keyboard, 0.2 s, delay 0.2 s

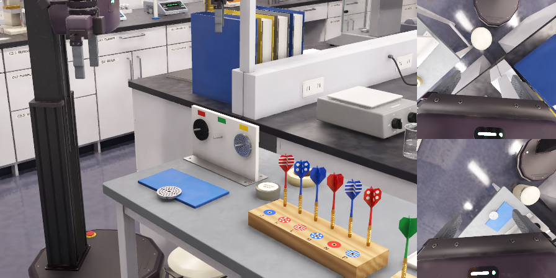R -280 303 1337, 0 100 0, 8 0 100, 110. L 32 309 1936, 0 100 0, 8 0 100, 110. Camera 640, 0 34 94, 100 1 0

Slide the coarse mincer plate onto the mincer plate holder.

R> d12 f30 w2 i1 e3 l5 x32
